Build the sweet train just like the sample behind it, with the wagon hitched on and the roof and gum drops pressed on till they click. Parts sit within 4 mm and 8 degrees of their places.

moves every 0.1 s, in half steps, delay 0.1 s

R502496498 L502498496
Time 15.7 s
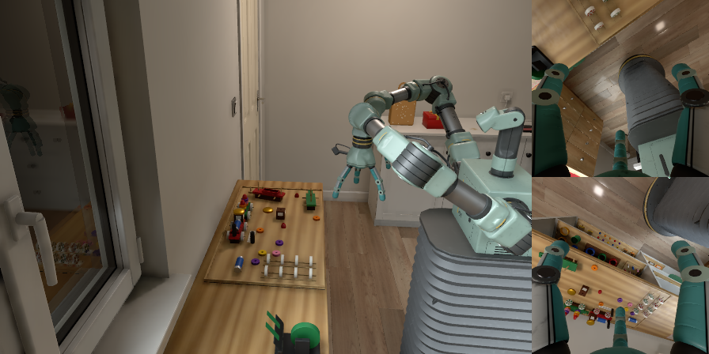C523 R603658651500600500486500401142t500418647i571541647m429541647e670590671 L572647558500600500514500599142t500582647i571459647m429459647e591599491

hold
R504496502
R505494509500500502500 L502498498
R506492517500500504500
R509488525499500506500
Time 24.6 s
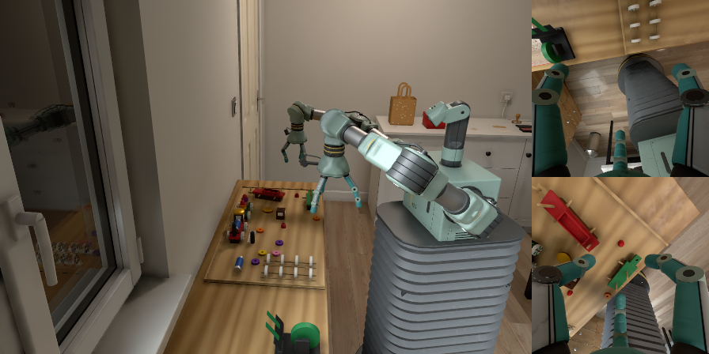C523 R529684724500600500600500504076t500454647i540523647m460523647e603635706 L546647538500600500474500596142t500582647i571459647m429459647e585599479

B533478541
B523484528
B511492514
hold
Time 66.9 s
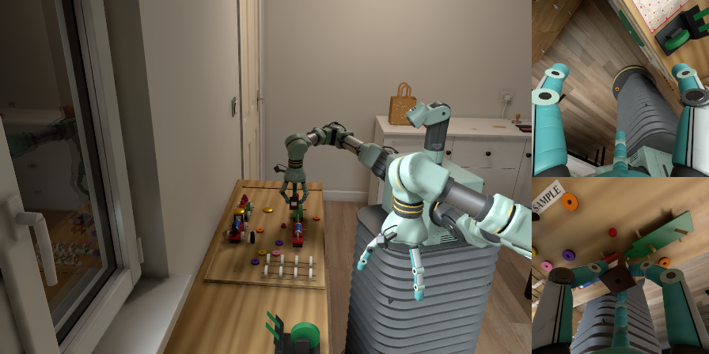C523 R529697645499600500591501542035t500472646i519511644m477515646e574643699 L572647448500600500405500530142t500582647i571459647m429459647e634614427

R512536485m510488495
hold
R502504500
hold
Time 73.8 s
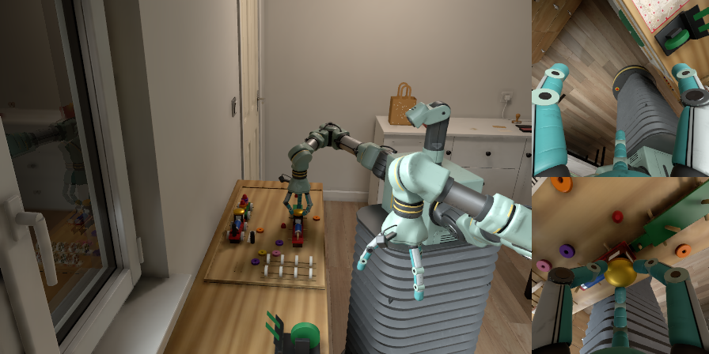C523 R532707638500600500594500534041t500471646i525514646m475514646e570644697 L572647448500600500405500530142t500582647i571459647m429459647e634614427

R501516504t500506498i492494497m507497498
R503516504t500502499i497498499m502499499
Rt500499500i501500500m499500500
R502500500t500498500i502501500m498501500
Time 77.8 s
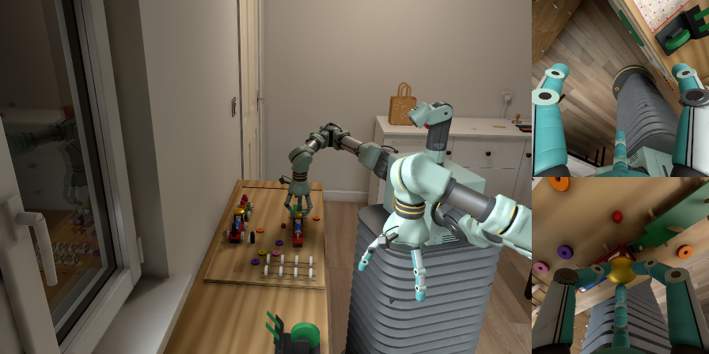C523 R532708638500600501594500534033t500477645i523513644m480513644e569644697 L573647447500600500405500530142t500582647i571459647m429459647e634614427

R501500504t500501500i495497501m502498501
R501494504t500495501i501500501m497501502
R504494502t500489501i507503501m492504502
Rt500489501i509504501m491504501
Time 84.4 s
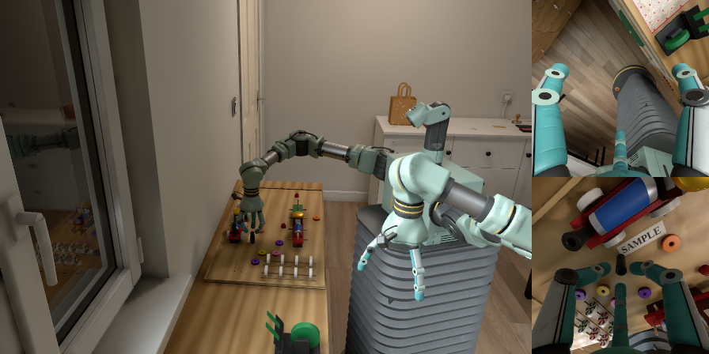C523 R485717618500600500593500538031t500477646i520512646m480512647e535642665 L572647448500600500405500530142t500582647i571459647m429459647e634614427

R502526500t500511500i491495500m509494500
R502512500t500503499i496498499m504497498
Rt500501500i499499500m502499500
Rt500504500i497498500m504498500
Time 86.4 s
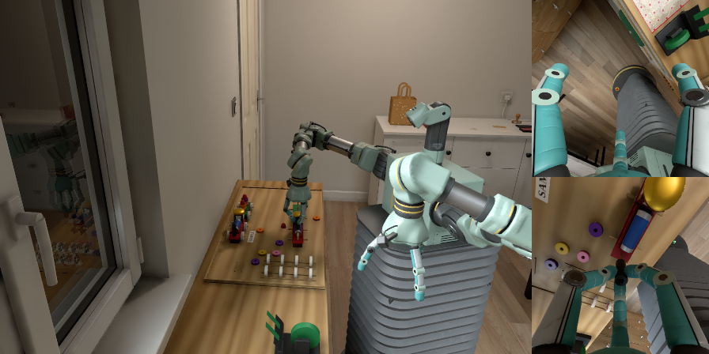C523 R529703609500600500599500483012t500486645i513507646m488506646e545638678 L572647448500600500405500530142t500582647i571459647m429459647e634614427

hold
hold
hold
R502504500
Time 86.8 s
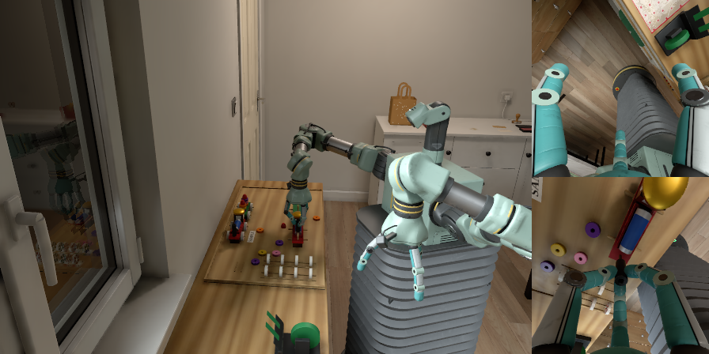C523 R529704609500600499599500483012t500486645i513507646m488506646e546639678 L572647448500600500405500530142t500582647i571459647m429459647e634614427

R500512498
R500520498i488492493m513495493
R502526500
R502534502
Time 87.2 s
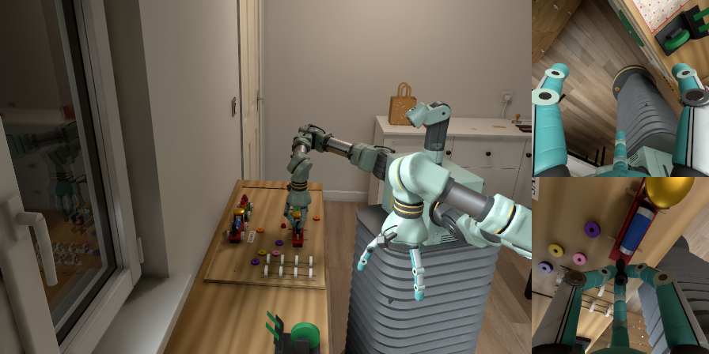C523 R529707609500600499599500483012t500486645i513507646m488506646e545640677 L572647448500600500405500530142t500582647i571459647m429459647e634614427

R502536502t500507497i491494495m510496495
R502528500t500502499i497498498m503498498
R502514500t500499500i500501500m499500500
R502504500t500498500i501501500m498501500
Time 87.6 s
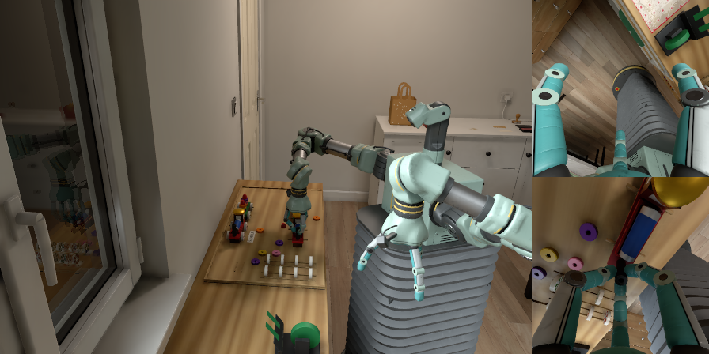C523 R529713609500600499599500483013t500486646i514507646m488507646e545643677 L572647448500600500405500530142t500582647i571459647m429459647e634614427

Rt500497500i502502500m497502500
Rt500496500i504502500m497502500
Rt500494500i506503500m494504500
Ri504502500
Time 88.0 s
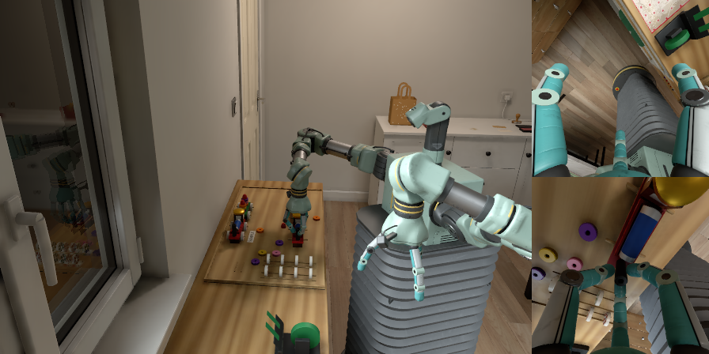C523 R529713609500600499599500483023t500481646i518510646m484509646e545644677 L572647448500600500405500530142t500582647i571459647m429459647e634614427

Rt500496500
Rt500498501i501501501
R502498502
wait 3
R502468502
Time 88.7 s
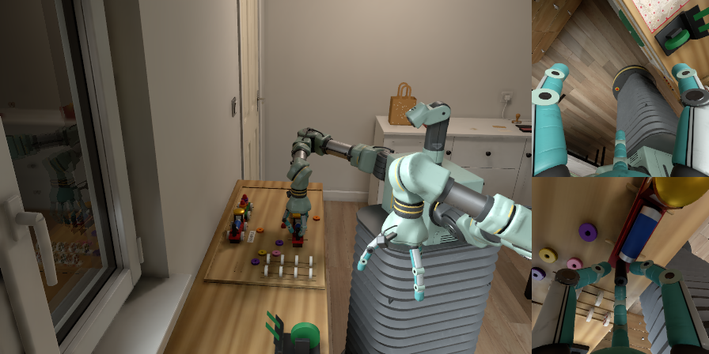C523 R529713609500600499599500483030t500477647i520512647m480511646e545644677 L572647448500600500405500530142t500582647i571459647m429459647e634614427

R498442498t500496500i503502500m496502501e500468496
R476434483500498502500t500494500i505503500m495503501e488458480
R448452465
R418490445m497502500
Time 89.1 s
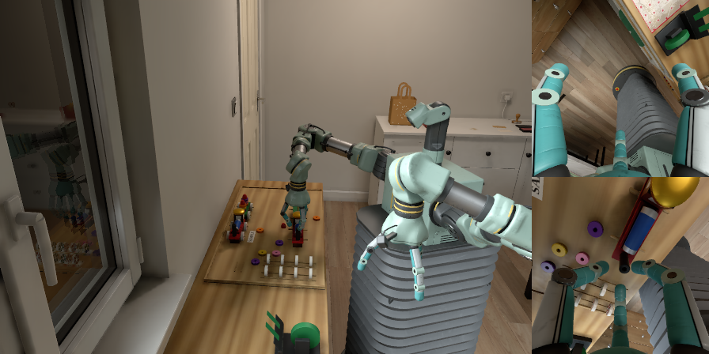C523 R525704607499600499599500484040t500472647i524514647m476514647e543638675 L572647448500600500405500530142t500582647i571459647m429459647e634614427

R400526433
R390548428502498500500
R388554428
R388554426500496502500
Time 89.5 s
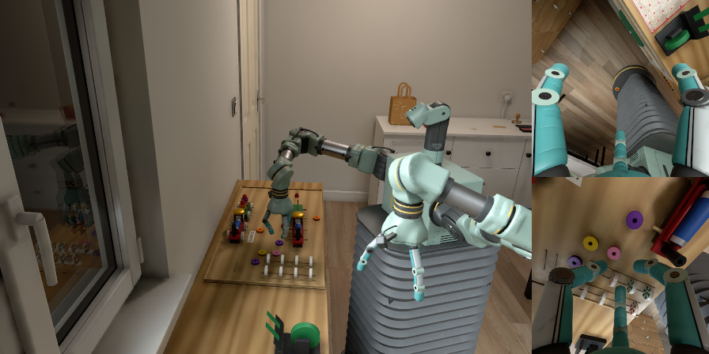C523 R509709596500600500599500484042t500471647i525514647m475515647e535639663 L572647448500600500405500530142t500582647i571459647m429459647e634614427

R394554428
R414554443
R442552465
R472536484
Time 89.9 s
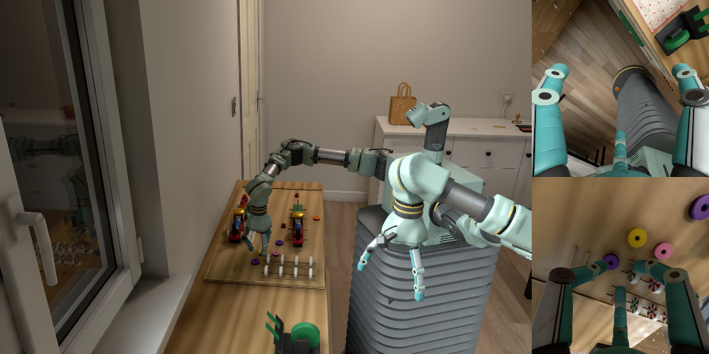C523 R491719584501600500599499486043t500471647i525515647m475515647e526645645 L572647447500600500405500530142t500582647i571459647m429459647e634614427

hold
hold
hold
hold
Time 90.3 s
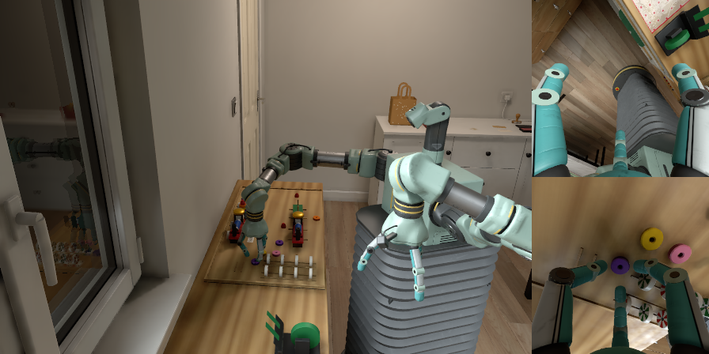C523 R488723582500600500599500486043t500471647i525515647m475515647e525648641 L572647448500600500405500530142t500582647i571459647m429459647e635614427

R500522500
R500540500t500505500i495498500m504498500
R500540500t500506500i495497500m505497500
R500518502500500500500t500506500i495497500
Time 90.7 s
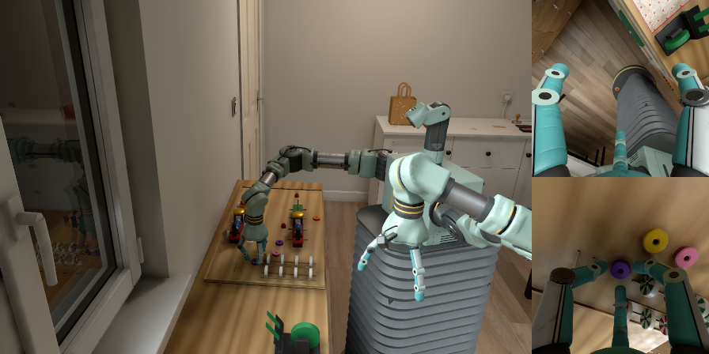C523 R488727582500600500599500486038t500473647i523514647m476514647e525650641 L572647447500600500405500530142t500582647i571459647m429459647e634614427

R502504502t500505500i495497500m505497500
Rt500503499i496498499m504498499
Rt500506497i492495496m508495496
R502492502t500510495i487492493m513493493
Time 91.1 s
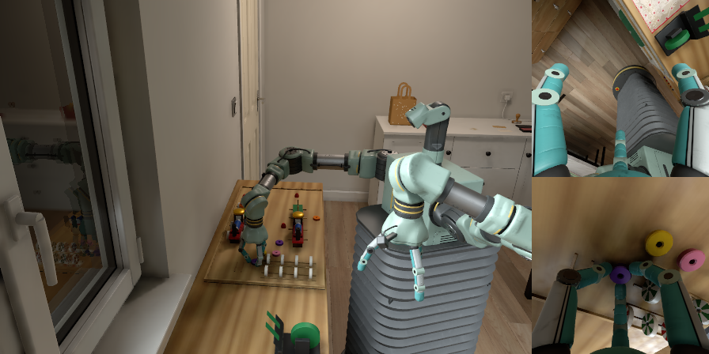C523 R488729582500600500599500486029t500478647i519511647m480511647e524652640 L572647448500600500405500530142t500582647i571459647m429459647e634614427

R503466506t500511495i486492493m513492493
R510438517t500510496
R532430554
R555438594
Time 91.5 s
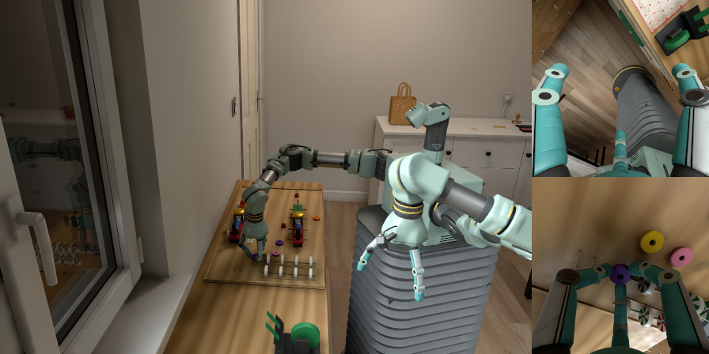C523 R489722584500600500599500486026t500479646i518510646m482511646e525649642 L572647447500600500405500530142t500582647i571459647m429459647e634614427

R569448624
R576454634500502498500
R576456636
R576456634
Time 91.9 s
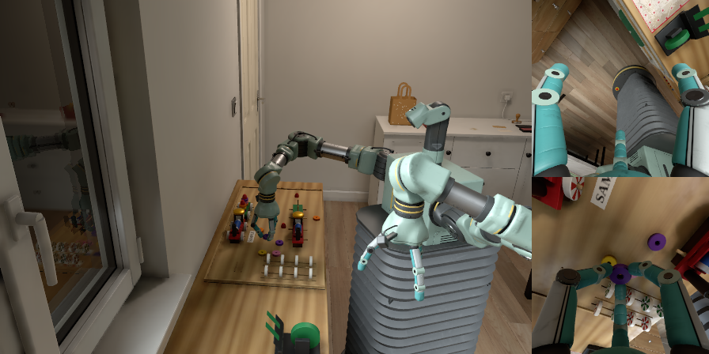C523 R501713605499600500599501485026t500479646i518510646m482511646e534643662 L572647448500600500405500530142t500582647i571459647m429459647e635614427

R576456632500502500500
R576456632
R576456632
R576456632502502498500
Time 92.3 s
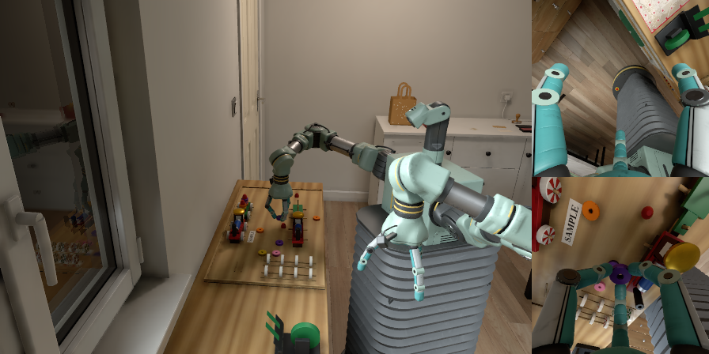C523 R514706629499600500599501484026t500479646i518510646m482511646e552641685 L572647448500600500405500530142t500582647i571459647m429459647e634614427

R576456632
R574460630
R566482617
R555512595
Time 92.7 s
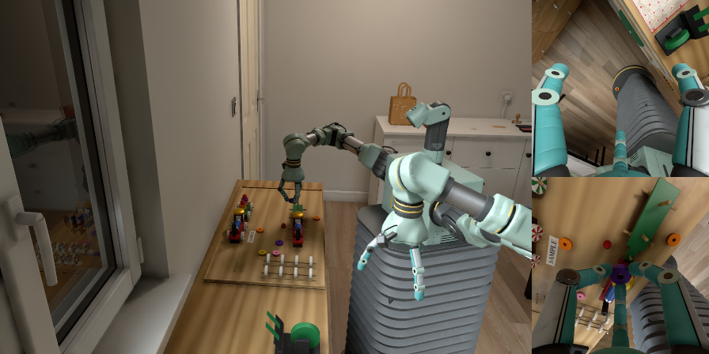C523 R528698653499600500599501483026t500479646i518510646m482511646e576645700 L572647448500600500405500530142t500582647i571459647m429459647e634614427

R535544561
R517562528
R505548507
R502524498500502500500
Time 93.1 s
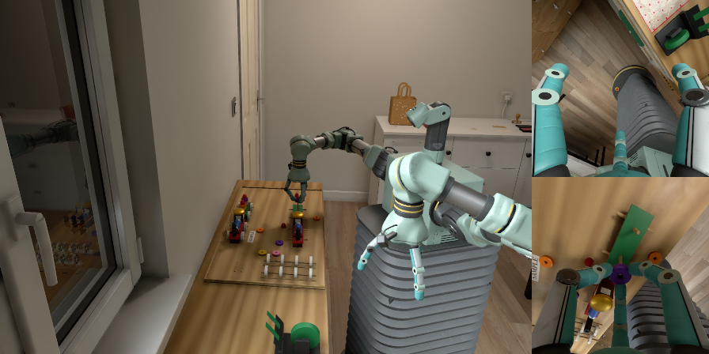C523 R533707663500600500599500484026t500479646i518510646m482511646e589652705 L572647448500600500405500530142t500582647i571459647m429459647e634614427

hold
R502498500
hold
R502498500
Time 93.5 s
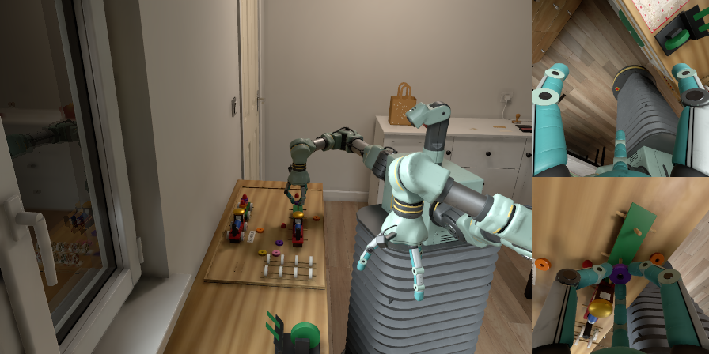C523 R533708663500600500598500483026t500479646i518510646m482511646e589652705 L572647448500600500405500530142t500582647i571459647m429459647e634614427

R502506500
R502514500500498500500
R502526500
R502536500
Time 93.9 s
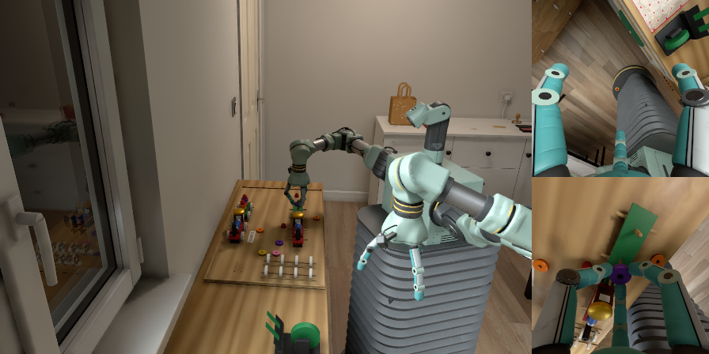C523 R533711663500600500599500483026t500479646i518510646m482511646e590652705 L572647448500600500405500530142t500582647i571459647m429459647e634614427

R502546500
R502548500t500508497i489495495m509494496
R502536500t500503499i496498499m503498499
R502518500t500499500i501500500m499500500
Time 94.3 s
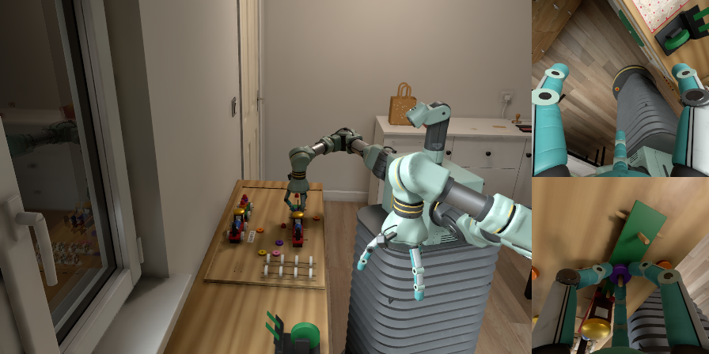C523 R533719663500600500599500483027t500479646i518511646m481511646e589652705 L572647448500600500405500530142t500582647i571459647m429459647e634614427

Rt500498500i502501500m498501500
R502498500t500497500i503501500m498502500
Rt500496500i504502500m497502500
Rt500495500i505503500m496502500
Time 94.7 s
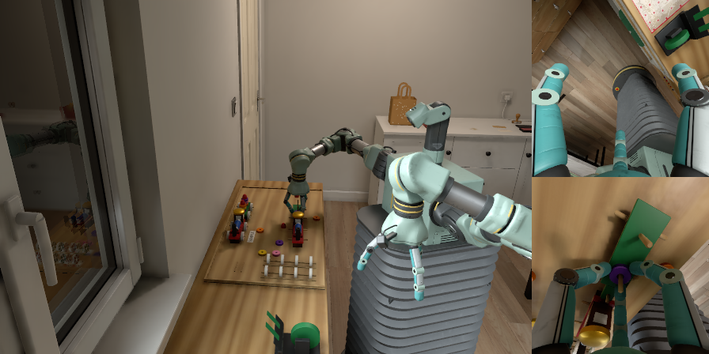C523 R533720663500600500599500483033t500475646i521512646m479513646e589652705 L572647448500600500405500530142t500582647i571459647m429459647e634614427

hold
R502492500i504503500m498501500
R502468500
R502438498i501501500m499501500
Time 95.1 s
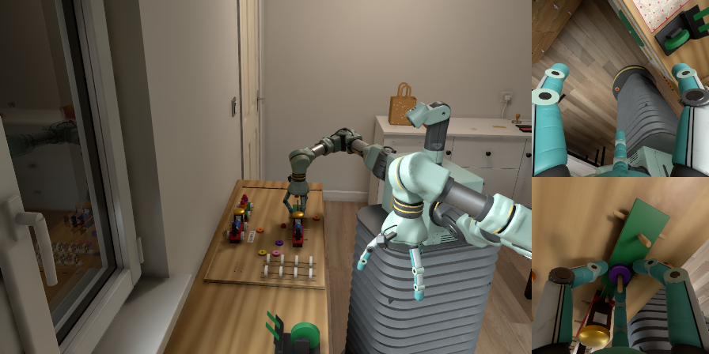C523 R533720663500600500599500483041t500472646i525515646m476514646e589652705 L572647448500600500405500530142t500582647i571459647m429459647e634614427

R499410496
R494398485500502500500i499499500
R477414457500506500500
R457444424500512500500
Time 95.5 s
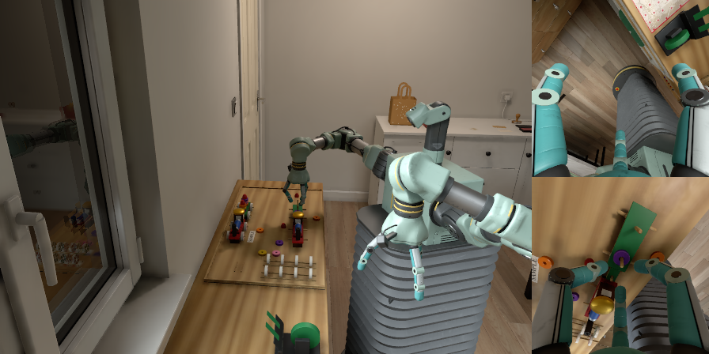C523 R532703660499600500598501482042t500472646i526515646m475515646e586650704 L572647448500600500405500530142t500582647i571459647m429459647e634614427

R440482396500516500500e383444451 Le498502500
R432510381500516500500
R429524378500518500500
R431530376500518500500
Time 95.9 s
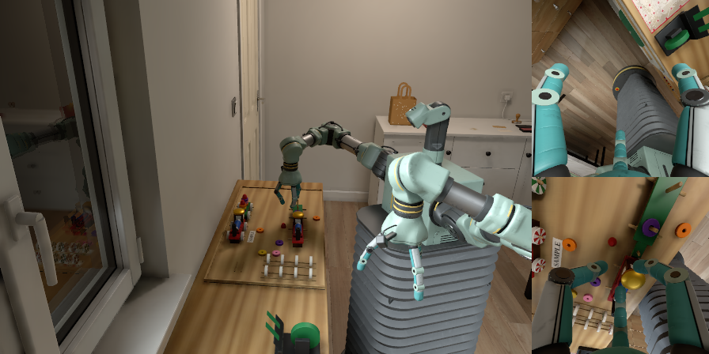C523 R521702643500600501597500474042t500472646i525514646m475515646e571643698 L572647448500600500405500530142t500582647i571459647m429459647e634614427

R431532376498518500500
R431532375498516502500
R429532376498518502500
R429532376500518502500
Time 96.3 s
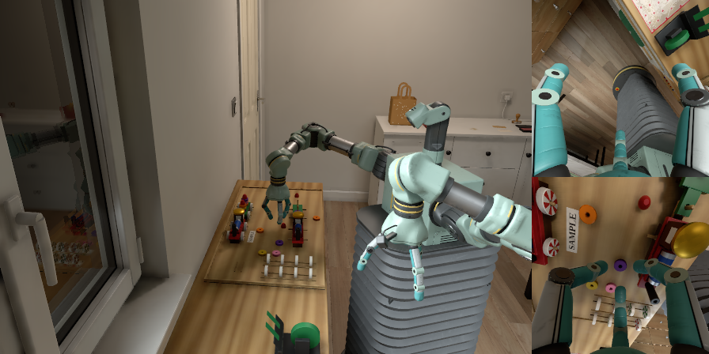C523 R509708621500600501593500463042t500472646i525514646m475515646e549639681 L572647448500600500405500530142t500582647i571459647m429459647e634615427

R432536383500516502500
R441544394498514502500
R461556429498510502500
R480562463
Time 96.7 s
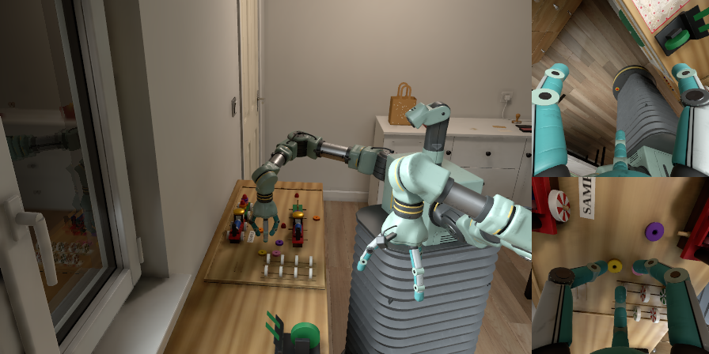C523 R496715600500600500589500454042t500472646i525514646m475515646e533642661 L572647447500600500405500530142t500582647i571459647m429459647e634615427

R493544489
hold
R502502502
hold
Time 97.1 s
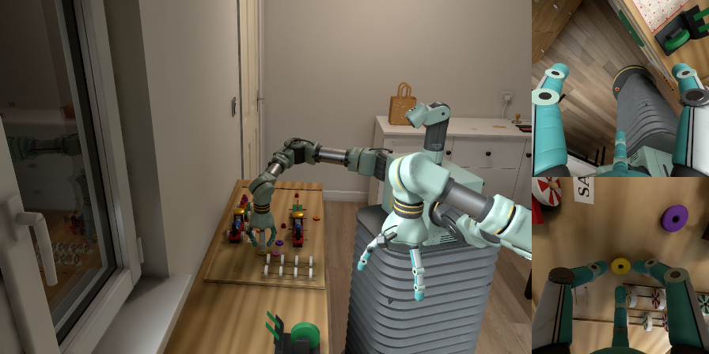C523 R495723597500600500588500453042t500472646i525514646m475515646e530647656 L572647448500600500405500530142t500582647i571459647m429459647e634615427

hold
R502520502
R502540502t500503500i497498500m503498500
R502540502t500504500i496498500
